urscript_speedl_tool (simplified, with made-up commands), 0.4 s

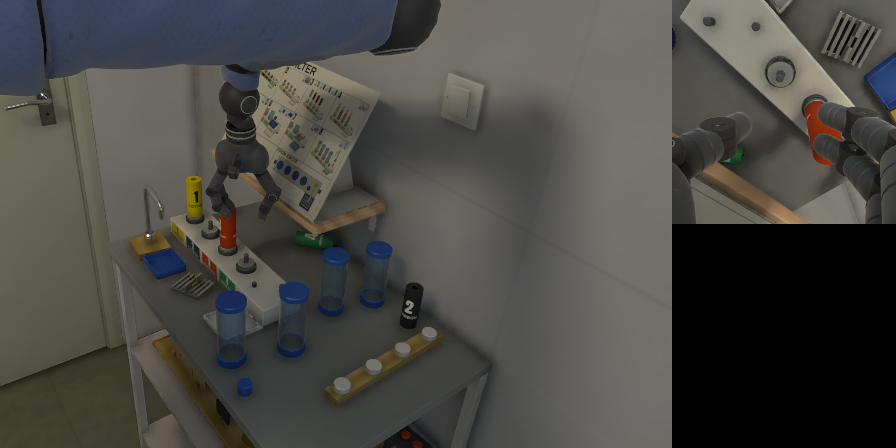R -148 619 1088, 2 99 13, -99 0 16, 55, tips 0 -40 177, 15 38 178, -15 38 178. Base. Camera 814, 4 51 86, 100 -8 0

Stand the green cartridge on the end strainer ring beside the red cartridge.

speedl(in_tool([-0.098, 0.071, -0.014, 0.22, -0.23, 0.39]), a=5)
rq_move(161)
set_thumb([0.000, 0.000, 0.000])
set_index([0.000, 0.000, 0.000])
set_middle([0.000, 0.000, 0.000])
set_base([0.000, 0.000, 0.000])
